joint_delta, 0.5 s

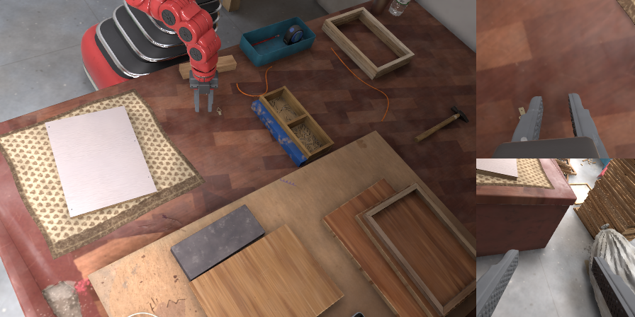R joints 28 -7 -7 33 45 -34 86, 455 -46 199, 49 68 -55, 87 -40 28, 80. L joints 104 0 -21 26 -43 -31 -54, 109 533 67, -5 12 -99, 86 -49 -10, 28. Torso joints 490. Camera 624 1158 1042, -43 -36 -83, -81 55 19

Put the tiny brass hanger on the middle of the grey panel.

R499500500500500500500500 L660521522477551476516500
